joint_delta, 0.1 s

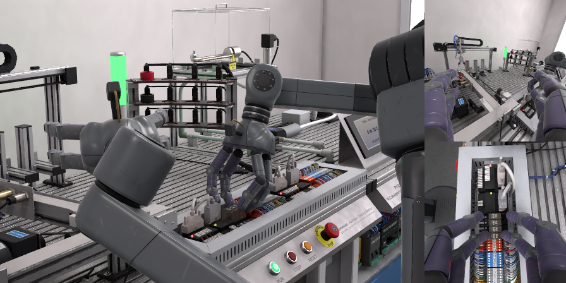R joints 43 52 -47 94 -94 82 -150, 592 -142 63, 0 43 -90, 100 0 0, 44, tips 22 -32 176, 22 32 176, -22 21 175, -22 -21 175. L joints -21 24 27 127 -83 50 -142, 567 252 285, 78 -62 -7, -62 -79 6, 151, tips 22 88 176, 22 -88 176, -22 -88 176, -22 88 176. Torso joints 603. Camera -191 1015 517, 57 -79 -22, -81 -59 -1

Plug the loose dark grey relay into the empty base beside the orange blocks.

R501500500501499501502504t500497500i500503500m500502500r500498500 L499499500500500500499500
